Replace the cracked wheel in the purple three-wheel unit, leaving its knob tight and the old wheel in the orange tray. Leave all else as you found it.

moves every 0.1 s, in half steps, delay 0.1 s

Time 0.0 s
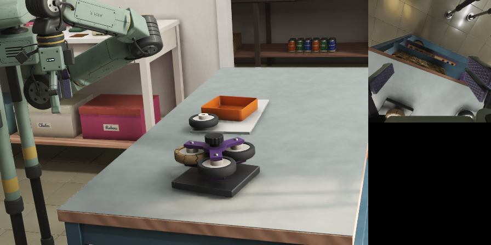C518 R416599606500600500492500600120e464573674

hold
B502498500
B507492500
B513483500
B519475500
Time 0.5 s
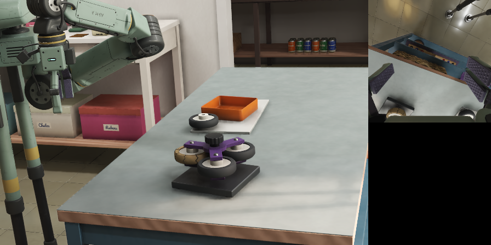C518 R419599603500600500492500600120e467573671

B524469501
B527466501
B529463501
B529463500
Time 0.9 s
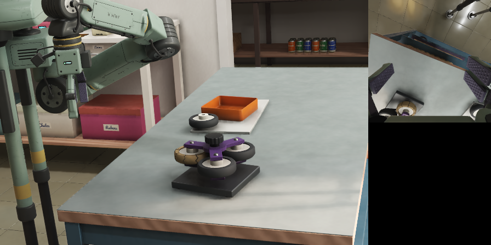C518 R432599589500600500492500600120e480573658

B528465500
B525469500
B520475501
B514482501
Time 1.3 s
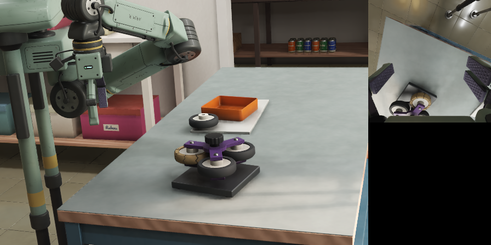C518 R444599576500600500492500600120e492573645

B508491500
hold
hold
hold
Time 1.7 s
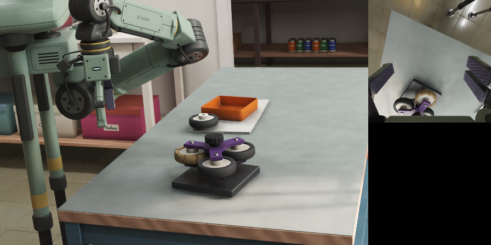C518 R446599575500600500492500600120e494573642

hold
hold
hold
R513494500500516500500
